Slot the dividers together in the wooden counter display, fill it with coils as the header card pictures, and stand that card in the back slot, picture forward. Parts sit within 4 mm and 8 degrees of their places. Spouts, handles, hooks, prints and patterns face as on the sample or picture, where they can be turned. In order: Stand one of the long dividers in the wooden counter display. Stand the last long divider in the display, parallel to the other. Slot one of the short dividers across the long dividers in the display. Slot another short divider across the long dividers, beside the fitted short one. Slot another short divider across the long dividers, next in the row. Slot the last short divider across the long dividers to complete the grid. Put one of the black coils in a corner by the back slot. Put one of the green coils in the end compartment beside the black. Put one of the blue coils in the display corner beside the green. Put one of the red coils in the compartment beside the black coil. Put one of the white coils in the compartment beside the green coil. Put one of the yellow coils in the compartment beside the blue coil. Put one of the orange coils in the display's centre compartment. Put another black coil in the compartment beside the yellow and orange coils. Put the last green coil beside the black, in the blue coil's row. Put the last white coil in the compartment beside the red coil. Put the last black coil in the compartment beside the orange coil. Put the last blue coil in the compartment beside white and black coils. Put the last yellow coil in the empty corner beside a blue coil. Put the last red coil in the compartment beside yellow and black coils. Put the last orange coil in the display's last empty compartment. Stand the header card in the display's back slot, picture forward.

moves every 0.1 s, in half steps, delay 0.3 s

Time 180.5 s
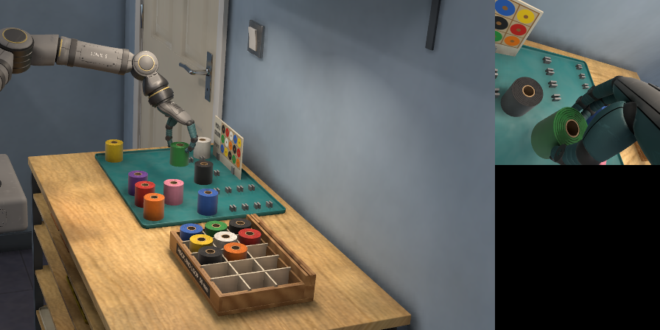C520 R467668739500600500589500455041t513511604i518565605m504565605e368611728

R534490358e537454464
R534490358e544456461
R534492358
R532490361
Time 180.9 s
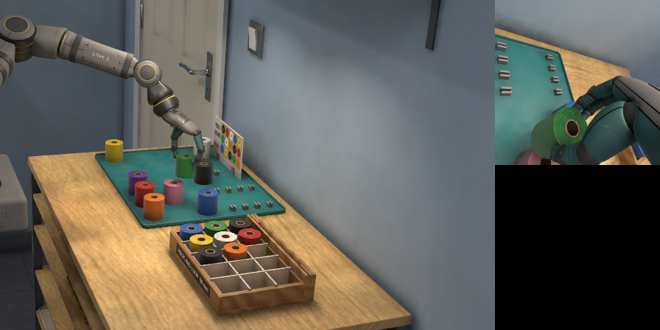C520 R473666716500600500590500455041t513511604i518565605m504565605e371603724

R532490361
R532490361
R534490358
R534490358
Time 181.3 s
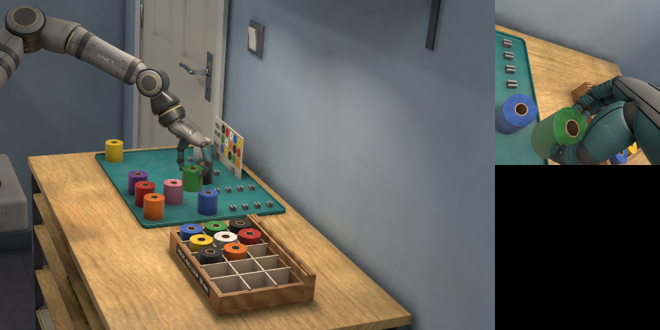C520 R478665692500600500589500455041t513511604i518565605m504565605e379595716

R534490358e560482424
R534488360500500500500e558490424
R532488361
R532490361
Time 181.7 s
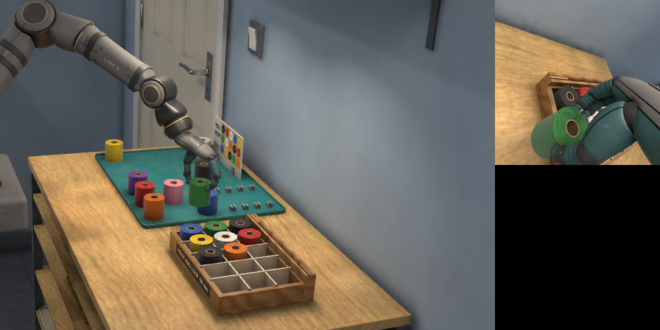C520 R484663665500600500589500455041t513511604i518565605m504565605e391588701

R532490361
R534490360
R534490360
R532496361
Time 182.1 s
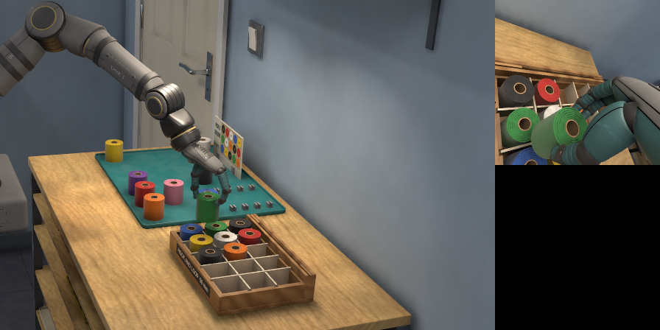C520 R489662645500600500590500455041t513511604i518565605m504565605e399588691

R530506367e547546415
R521528400
R514544437
R506538472
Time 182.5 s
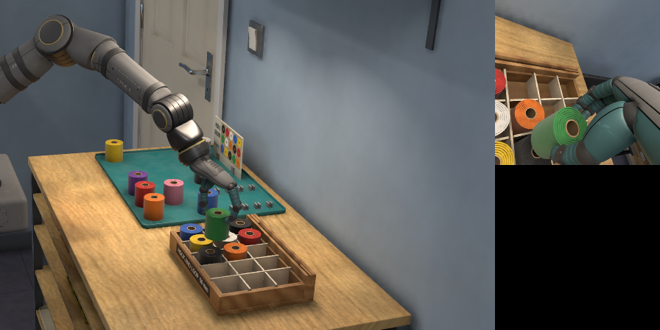C520 R496661619500600500589500455041t513511604i518565605m504565605e409594672

hold
R500506498
hold
hold
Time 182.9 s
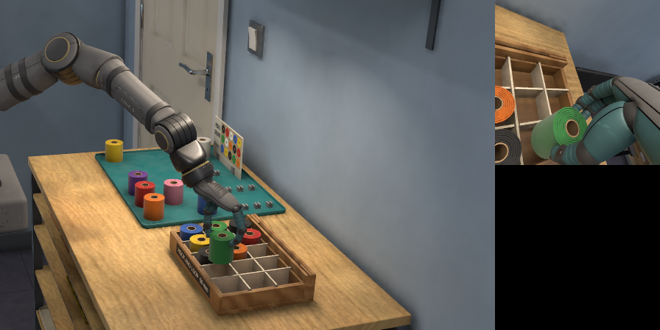C520 R497667610500600500589500455041t513511604i518565605m504565605e413599666

hold
hold
Rm500494499
R500500502
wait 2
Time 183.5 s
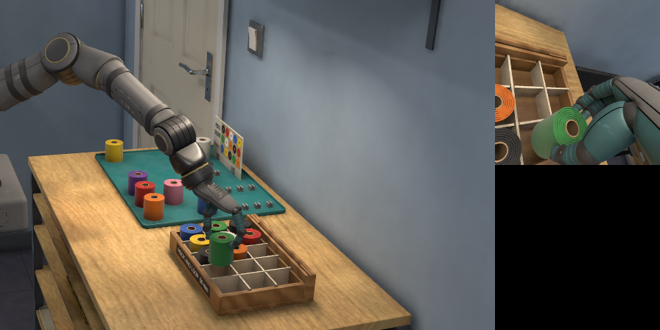C520 R497667611500600500589500455041t513511604i518565605m503565605e413599666

R500506502
R500516502
R500526502
R500536500
R500544500
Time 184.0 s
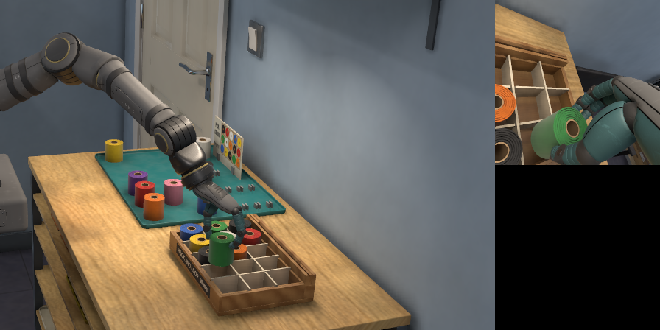C520 R497667611500600500589500455041t513511604i518565605m503565605e413599666

R500552500
R500552500
R500546500
R500532500
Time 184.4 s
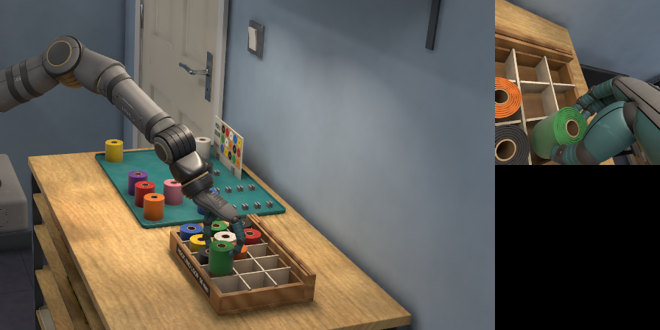C520 R497673611500600500589500455041t513511604i518565605m503565605e414600665

hold
hold
hold
R500498500t500509499i500494499m500497499
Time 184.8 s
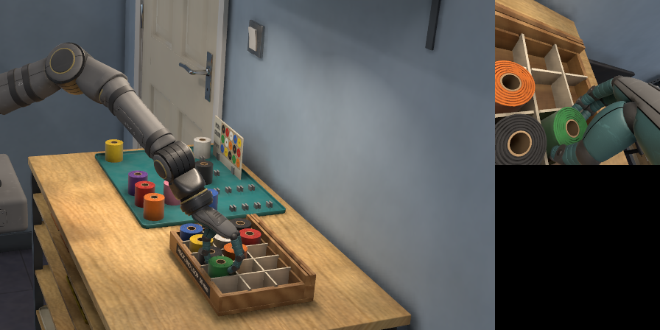C520 R497681611500600500589500455041t513511604i518565605m503565605e415603664

Rt500499500i500499500m500499500
Ri500501500m500501500
Rt500499500i500502500m500502500
Rt500499500i500503500m500503500
Rt500498500i500503500m500503500
Rt500497500i500503500m500503500
Rt500499500m500503500
R500484502
R501460504
